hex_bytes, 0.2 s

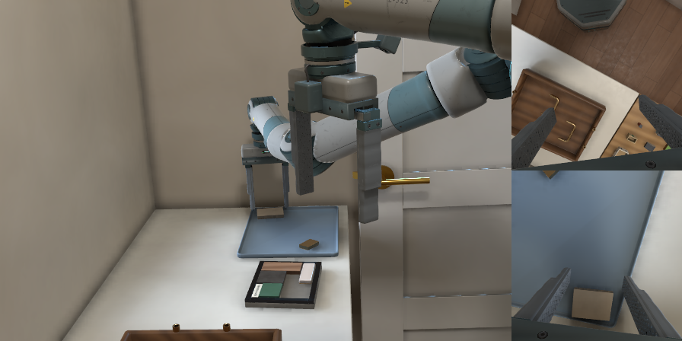R -5 642 1774, 0 100 -1, -100 0 1, 80. L 84 307 856, 0 100 0, 50 0 -86, 128. Base. Camera 706, -2 29 96, 100 7 0

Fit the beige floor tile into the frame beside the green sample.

6B980185580A7F77CC600800800800800800800000800800800
